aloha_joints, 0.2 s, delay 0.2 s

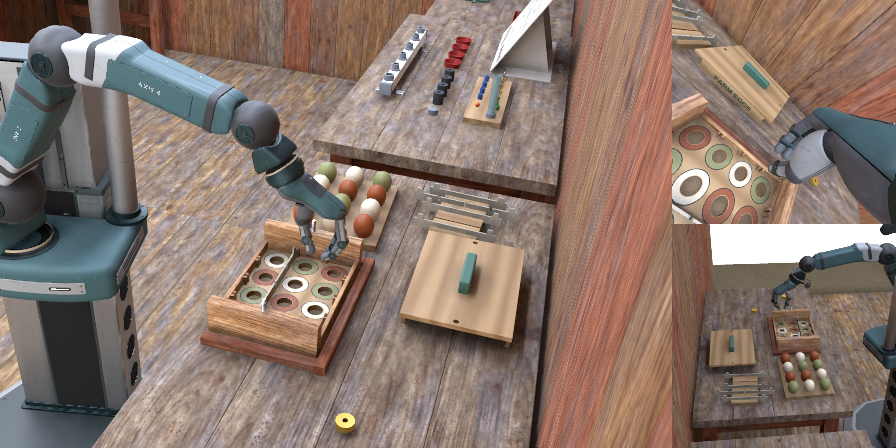R joints -73 21 82 39 -4, 230 601 149, 4 -1 -100, 23 97 0, 13, tips 15 33 125, 21 61 126, 4 61 125. Torso joints 469. Base. Camera 1260 652 858, -84 -2 -54, -6 100 6
[-1.275, 0.369, 1.438, 0.689, -0.077, 0.14, 0.015, 0.033, 0.125, 0.021, 0.061, 0.126, 0.004, 0.061, 0.125, 0.469, 0.000, 0.000, 0.000]

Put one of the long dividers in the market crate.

[-1.290, 0.196, 1.759, 0.543, -0.057, 0.13, 0.015, 0.033, 0.125, 0.021, 0.060, 0.126, 0.004, 0.060, 0.126, 0.469, 0.000, 0.000, 0.000]
